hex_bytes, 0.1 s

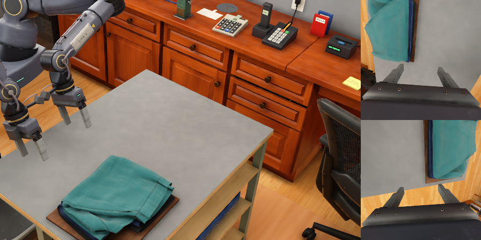R -393 1012 1077, 28 94 -19, 79 -34 -51, 90. L -288 1012 1241, 28 94 -19, -79 33 51, 90. Base. Camera 1189, 3 62 78, 100 -6 0

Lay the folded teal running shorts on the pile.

8048017D081580080B2DE7FC8047D87F87FA8042DB800800800
